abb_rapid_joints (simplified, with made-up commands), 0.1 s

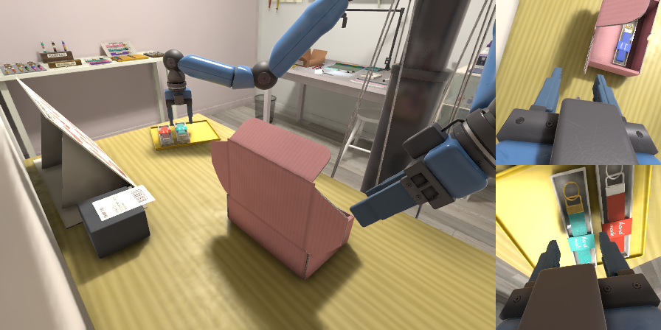R joints 48 33 70 0 -104 -111, 446 -623 57, 0 0 -100, 89 -46 0, 62. L joints 12 40 84 41 -114 -78, 654 196 240, 17 -58 -79, -99 -9 -14, 50. Torso joints 659. Base. Camera 972 285 467, -60 -61 -51, -72 70 2
T_ROB_R: MoveAbsJ [48.1,33.4,70.4,0.1,-103.9,-110.6], v10, fine, tool0;
T_ROB_R: g_MoveTo 61.7;
T_ROB_L: MoveAbsJ [11.7,40.3,83.7,41.4,-113.7,-78.3], v10, fine, tool0;
T_ROB_L: g_MoveTo 50.3;
Set_torso [658.8];
Set_base [0.0,0.0,0.0];

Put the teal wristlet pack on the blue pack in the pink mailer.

T_ROB_R: MoveAbsJ [48.1,32.7,68.3,0.1,-101.0,-110.6], v150, fine, tool0;
Set_base [0.0,-0.1,0.0];
